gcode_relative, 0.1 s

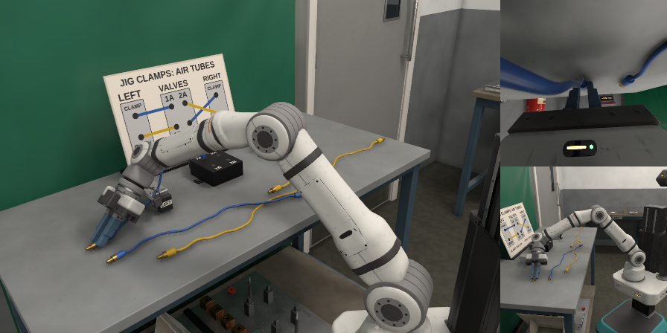R 704 -194 15, 51 54 -67, -73 69 0, 14. Base. Camera 348 659 598, -1 -90 -43, -100 2 -3

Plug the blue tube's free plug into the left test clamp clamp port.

G91 G1 X-0.4 Y-0.4 Z11.0 A-0.1 B0.2 C0.0 S0.3
